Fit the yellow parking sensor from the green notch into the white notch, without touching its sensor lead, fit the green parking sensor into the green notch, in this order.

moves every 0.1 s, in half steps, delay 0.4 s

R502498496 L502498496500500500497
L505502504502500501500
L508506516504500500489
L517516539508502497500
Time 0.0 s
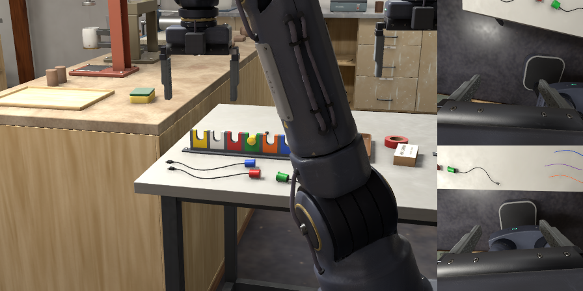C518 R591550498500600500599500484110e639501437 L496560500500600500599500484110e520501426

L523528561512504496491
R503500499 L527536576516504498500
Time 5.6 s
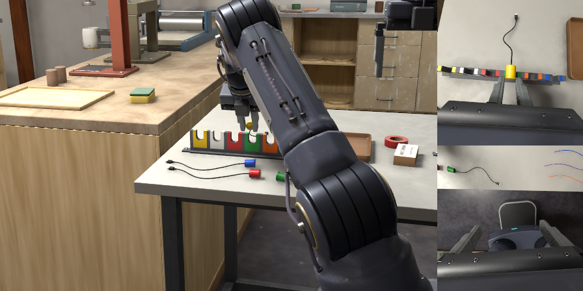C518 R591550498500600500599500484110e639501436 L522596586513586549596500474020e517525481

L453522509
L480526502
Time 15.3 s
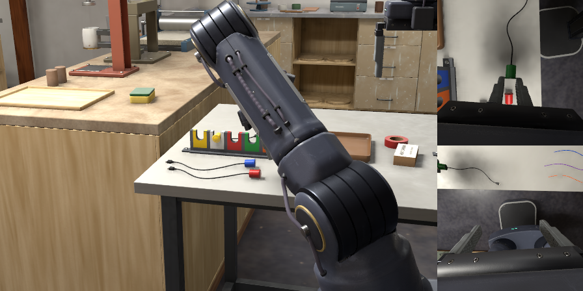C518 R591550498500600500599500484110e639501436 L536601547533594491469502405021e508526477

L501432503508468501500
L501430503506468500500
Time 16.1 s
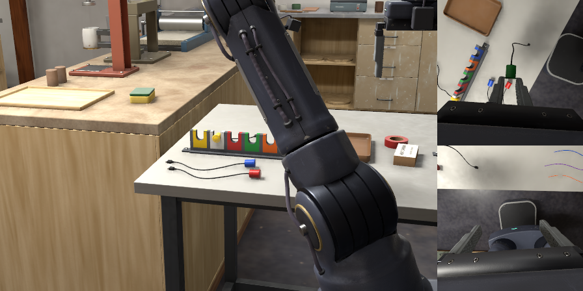C518 R591550498500600500599500484110e639501437 L536572549529594516519510402021e513513462

L503454525507468492500
L504458532507466492500
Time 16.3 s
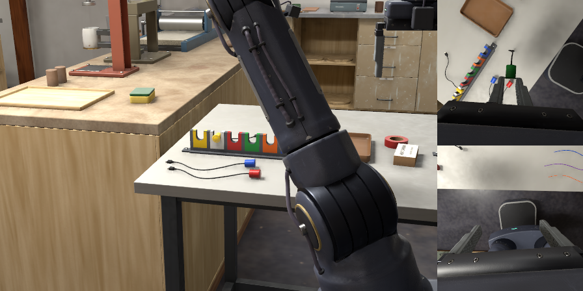C518 R591550498500600500599500484110e639501437 L536565550528593522531513406021e514511459

L504466538510468491500
L504470543510468491500
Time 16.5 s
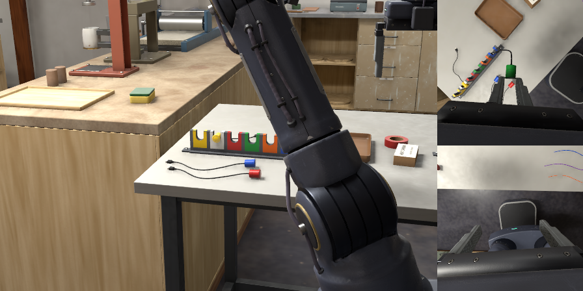C518 R591550498500600500599500484110e639501437 L536560553527592528542515411021e515510458

L505474547509468489500
L507478552509468489500
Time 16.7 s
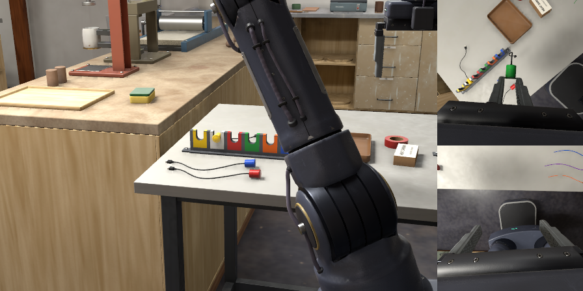C518 R591550498500600500599500484110e639501437 L536556556526590534554515417021e516510459

L505486556512470487500
L505490562512470487500
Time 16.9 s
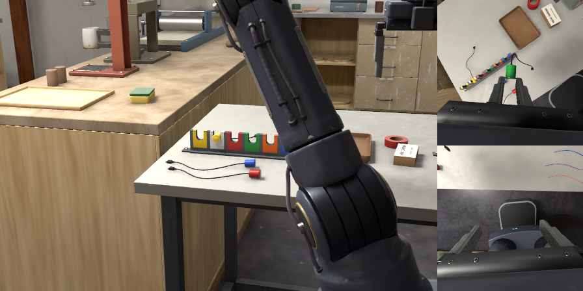C518 R591550498500600500599500484110e639501437 L536553561525588540564516425021e517510460

L505492567510470485500
L506496569510472485500
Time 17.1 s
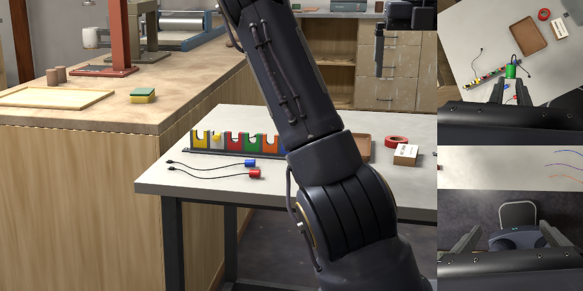C518 R591550498500600500599500484110e639501437 L537550567524586545573515433021e518511463

L506500569511472483500
L509506573511472483500
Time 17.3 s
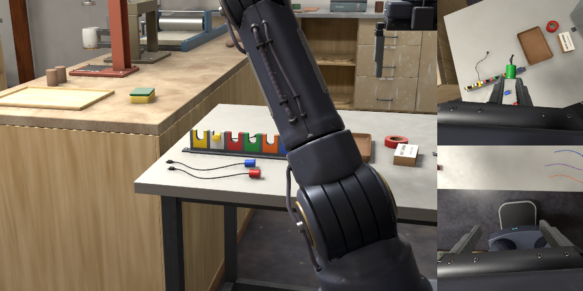C518 R591550498500600500599500484110e639501436 L537549574523583551581513443021e519513466

L512520576513476484500
L517536580512478486500
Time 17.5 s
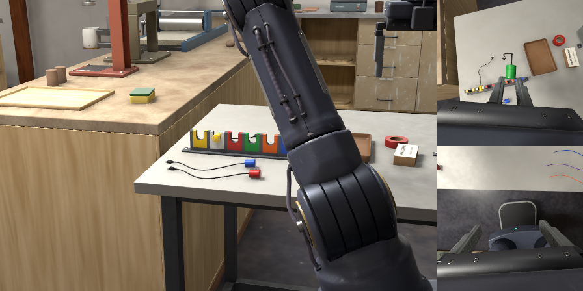C518 R591550498500600500599500484110e639501436 L537549582522580556587510452021e521515471

L517556574511484489500
L520568562509492493500
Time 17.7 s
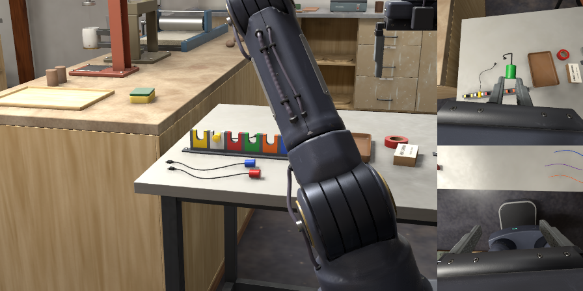C518 R591550498500600500599500484110e639501436 L538550590521576561592506462021e523518476

L520576551
R502498496 L516580541
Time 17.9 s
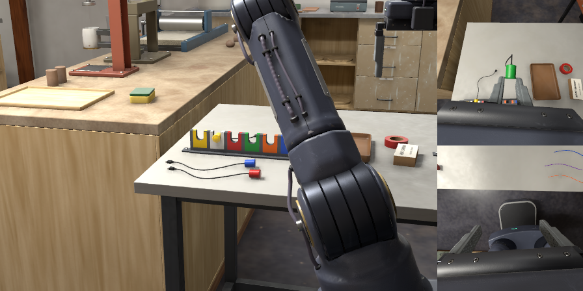C518 R591550498500600500599500484110e639501436 L540554599520572566595502470021e525522482

L499586513495500502500
L479580478488500504500
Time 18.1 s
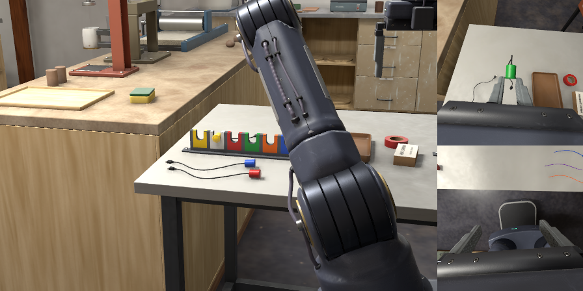C518 R591550498500600500599500484110e639501436 L542561606519570569596500473021e526527487

L463566448481500505500
L455552430476500505500
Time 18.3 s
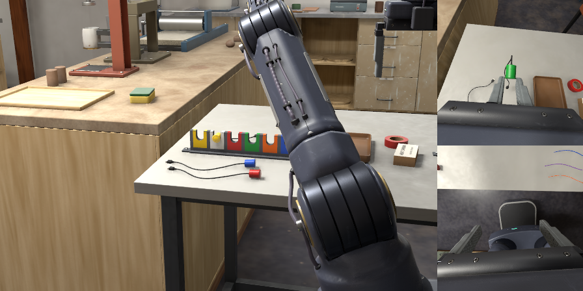C518 R591550498500600500599500484110e639501436 L544570611520569569596500473021e527532492

L450544421475500507500
L451544420475500507500
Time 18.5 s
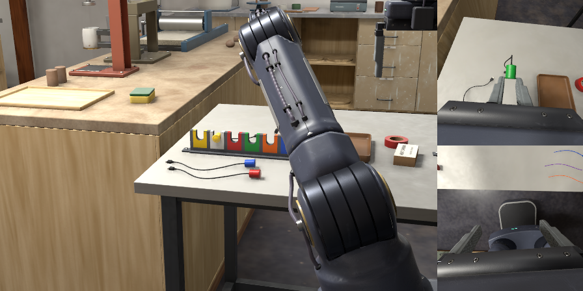C518 R591550498500600500599500484110e639501436 L541580609519572566596500473021e526533492

L455542425475500507500
L459542436478500506500e478496485
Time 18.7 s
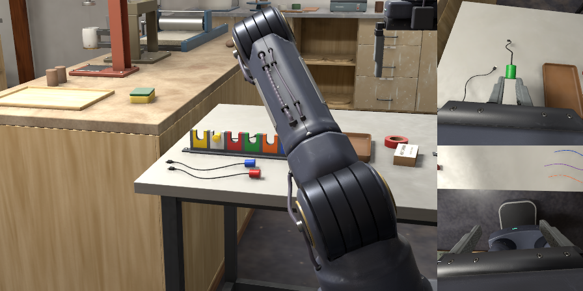C518 R591550498500600500599500484110e639501436 L536586602517578560596499474021e523530489

L475538460486500503500e483504495
L489534478493500501500
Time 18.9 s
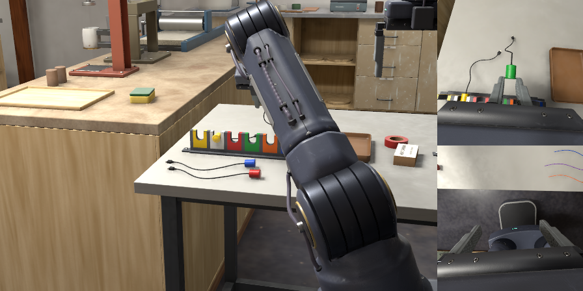C518 R591550498500600500599500484110e639501436 L531591594515583553596500474021e520528485

L499522491
L502512496
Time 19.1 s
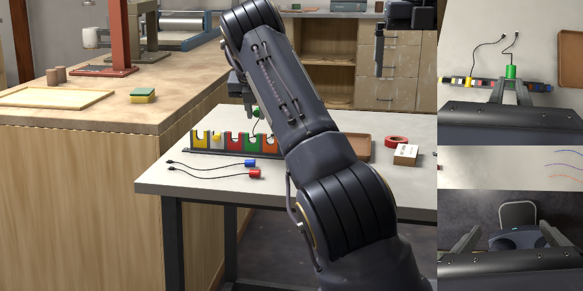C518 R591550498500600500599500484110e639501436 L526595587513588546596500474021e518527483

L501504498
hold
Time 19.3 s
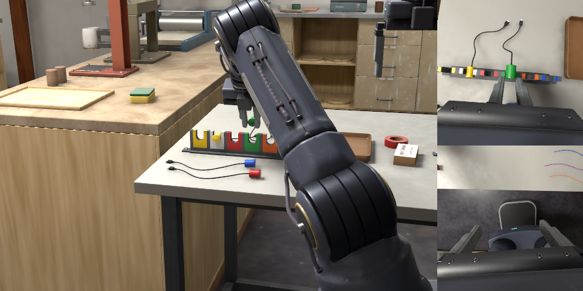C518 R591550498500600500599500484110e639501436 L525599585512589543596499474021e517527483

hold
hold
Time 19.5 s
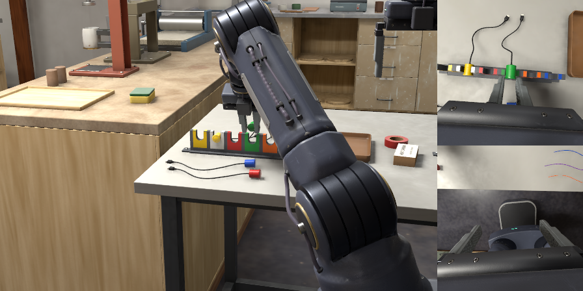C518 R591550498500600500599500484110e639501436 L524601585512589543596500474021e516527483

hold
L503508499502502501500
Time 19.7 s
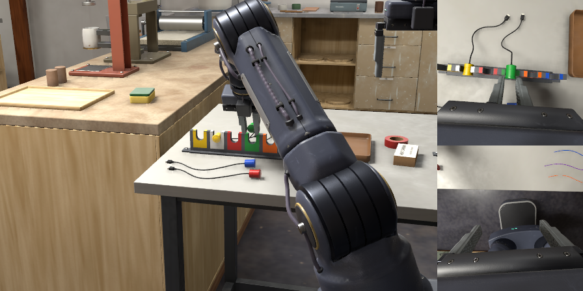C518 R591550498500600500599500484110e639501436 L524601585512589543596500474021e516528483

L503518499503502499500
L503526499
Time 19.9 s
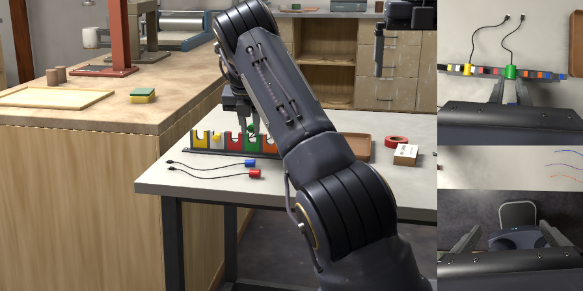C518 R591550498500600500599500484110e639501436 L524601585512589543596500474021e516528483

L503526499
L501522498
